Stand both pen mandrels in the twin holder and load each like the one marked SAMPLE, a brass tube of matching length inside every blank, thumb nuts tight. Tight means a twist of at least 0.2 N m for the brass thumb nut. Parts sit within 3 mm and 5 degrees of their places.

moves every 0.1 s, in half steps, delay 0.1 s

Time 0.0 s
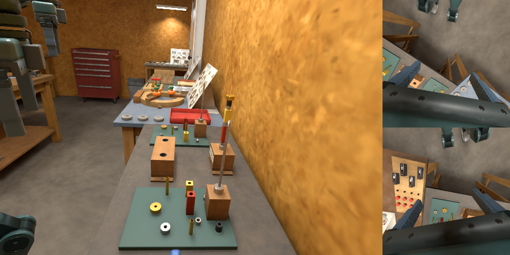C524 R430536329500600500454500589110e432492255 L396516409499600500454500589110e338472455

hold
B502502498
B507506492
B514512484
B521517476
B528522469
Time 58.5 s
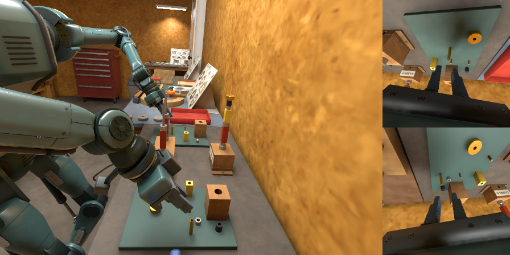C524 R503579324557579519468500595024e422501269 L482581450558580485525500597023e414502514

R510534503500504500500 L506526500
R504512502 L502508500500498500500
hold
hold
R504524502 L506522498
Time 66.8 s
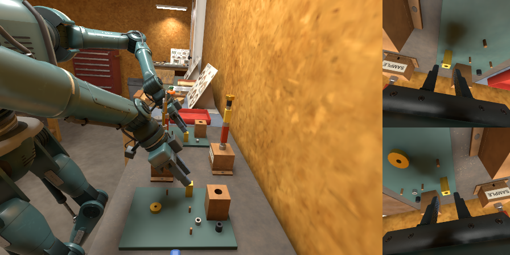C524 R503583354561579503495500600034e444505292 L498584436559580502497500600034e436504494

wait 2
R508526501 L506524500
R514548503 L512544499500502498500
R510544503e509516515 L512542497
R506524500e507504512 L506524500500500500500
R502508500e502502504 L502508500
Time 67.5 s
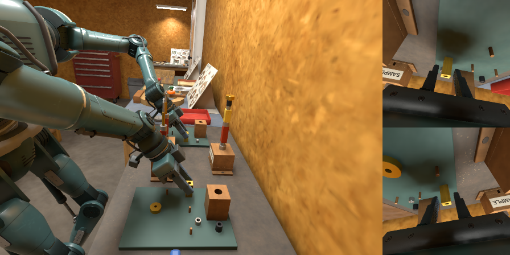C524 R505591355561579503495500600034e446508295 L500592435560580501497500600034e438509492

Re500506502
R500502500
R500500500500498500479 L500502500500500500479
R500500500
hold
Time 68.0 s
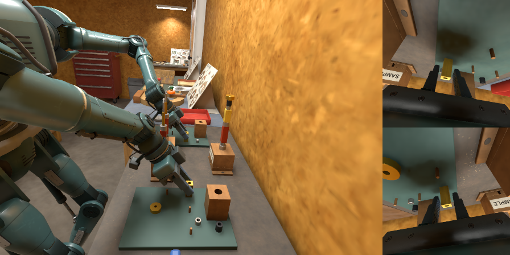C524 R505591355561579503494500600020e446509295 L500592435560580502497500600022e438509492

hold
hold
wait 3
R500470500 L500468500
R500436500 L500434500500502500500
R500412500500492500500 L498412500500508500500
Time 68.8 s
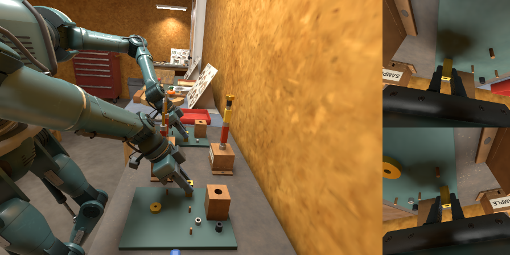C524 R505587355561579503494500600019e445505293 L501588435560580501497500600018e437505493

R500406502498482500500 L498406498500516500500
R496402506500478500500 L495402492500522500500
R491402515500478500500 L491404485500524500500
R482406525500476500500e481444487 L482406473500524500500e479442511
R472414536500476502500 L476412464500522500500
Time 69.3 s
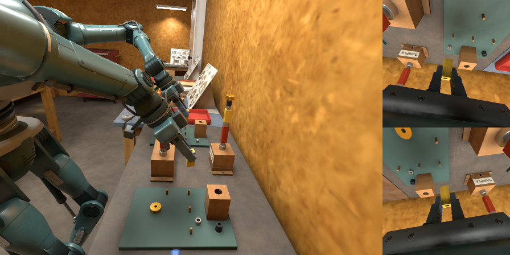C524 R504561357560579513478500597019e440490287 L499562433559580491515500599018e431490499

R469416540500478502500 L473414458500522500500
R467416542500478500500 L471416454500524500500
R467414544500476500500 L469416452500524500500
R465418544500476500500 L469418452500522500500
R459426551500476500500 L464426446500522500500
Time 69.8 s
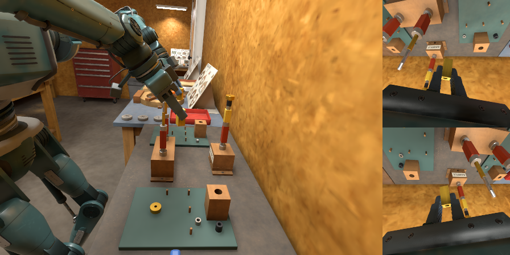C524 R495538368555579526457500590019e436479287 L491539421556580478536500593018e427478499

R456440555500478500500e497464518 L462440440500522500500e499464482
R457466553500482500500 L462466442500520500500e505472478
R463490547500484500500 L467490450500516502500
R480502527 L482502471
R495502508
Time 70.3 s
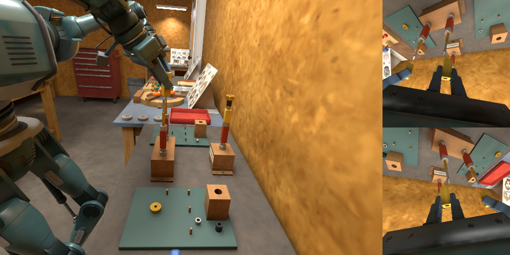C524 R484527382550579535442501581019e437473291 L482528407551580469551500586018e429472494

hold
R500500500 L500500500
L500502500
R500508502 L500510500500502500500
R498518504502498500500 L502518498
R498532502 L502532498
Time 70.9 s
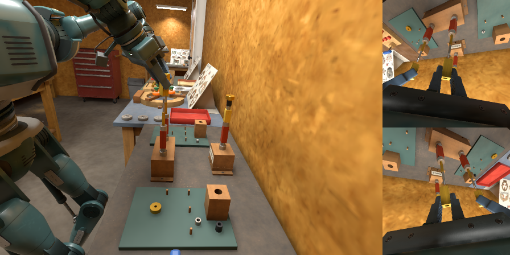C524 R484529382550579535442500581019e438474292 L481530407551580469552501585018e429473494

R500542500500500500500 L500542500
R500542500 L500542500
R498534500 L500534500
R500518498 L500520500
hold
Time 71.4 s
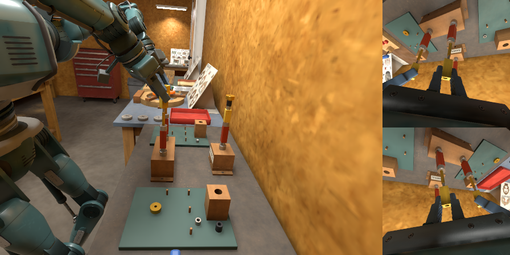C524 R484538383549579536441500581019e440479292 L482539406551580468552501586018e432478494

R500500500
hold
L500500500
R500502500 L500502500
R500506500 L500506500
R500508500 L500506500
R500506500 L500506500
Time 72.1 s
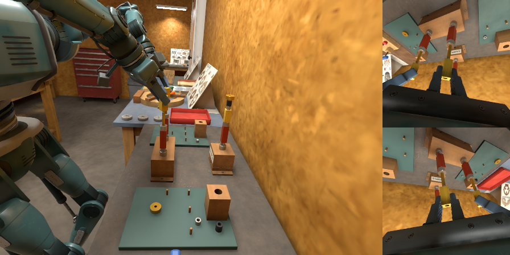C524 R484539382549579536441500581019e440479292 L482540406551580469552501586018e432478494

R500508500 L500508500
R500510500 L500510500
L500508500
R500502500
hold
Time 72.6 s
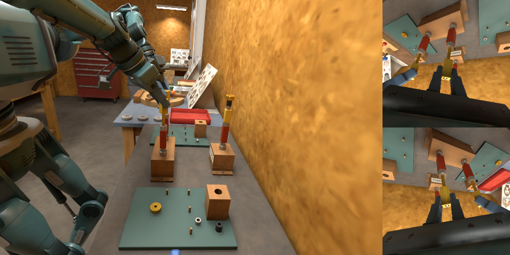C524 R484541382549579536441500581019e441480292 L482542406551580469552501586018e432479493

hold
L502506500500484500500
L502514500500470500500
L500518500500464500500e522494466
L500518502502466500500
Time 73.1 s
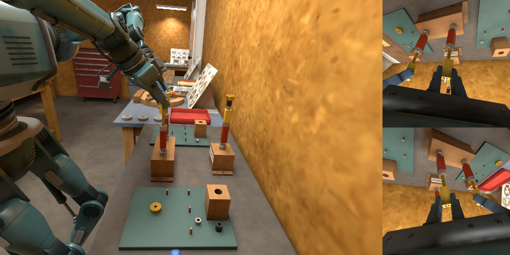C524 R484541382549579536441500581019e441480292 L482545406555580478536501593018e435479489

L500518502502466498500
L500520502500466500500
L500518502500464500500
L500518502500464500500
L500518502500468500500
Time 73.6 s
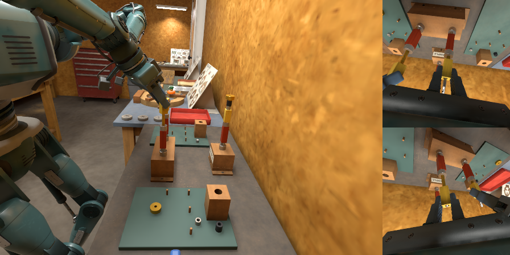C524 R484541382549579536441500581019e441480292 L482550407560580498504500600018e441480479

L500514500500474500500
L500508500500484500500
hold
hold
L500500500500500500520
